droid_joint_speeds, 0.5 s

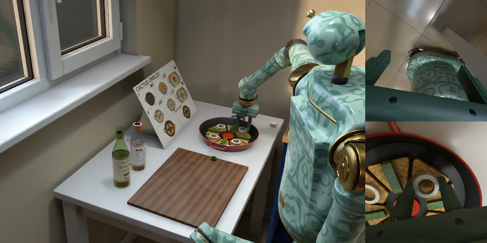R joints 61 101 -108 79 125 -47 -89, 183 -685 806, 0 -1 -100, -93 36 0, 39. L joints 7 -2 -12 98 40 -122 53, 377 165 709, 0 0 -100, 0 -100 0, 110. Torso joints 336. Base. Camera 442 931 1662, 1 -89 -46, -100 -4 4

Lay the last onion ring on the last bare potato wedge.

[-0.01, -0.07, -0.06, -0.07, 0.06, 0.07, -0.07, 0.54, 0.00, 0.00, 0.00, 0.00, 0.00, 0.00, 0.00, 0.00, 0.000, 0.000, 0.000, 0.000]
